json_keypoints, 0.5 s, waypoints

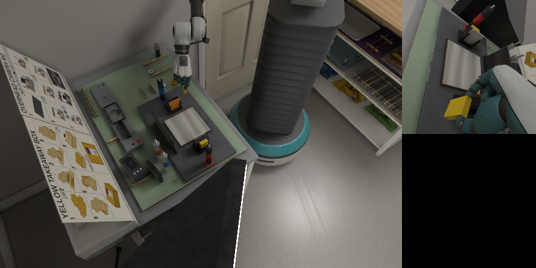R 405 -472 928, 6 -15 -99, 93 36 0, 17, tips 15 24 124, 17 68 125, 6 44 64, -10 41 57, -22 41 51. Base. Camera 1259 -207 1948, -51 -12 -85, -21 98 -1
{"arm": {"points": [397.7, -454.0, 1046.5, 387.8, -478.3, 928.0, 422.3, -465.0, 928.2], "thumb": [15.2, 23.8, 124.3], "index": [16.7, 67.8, 125.4], "middle": [6.2, 43.7, 63.8], "ring": [-10.2, 41.4, 56.9], "little": [-21.6, 41.3, 51.4]}, "base": [0.0, 0.0, 0.000]}

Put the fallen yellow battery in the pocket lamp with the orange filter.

{"arm": {"points": [422.6, -467.5, 1071.1, 411.2, -486.8, 952.7, 433.5, -486.8, 952.6], "thumb": [17.2, 45.7, 118.3], "index": [17.8, 46.8, 118.4], "middle": [6.2, 44.6, 63.1], "ring": [-10.5, 42.9, 55.8], "little": [-21.5, 42.2, 50.6]}}
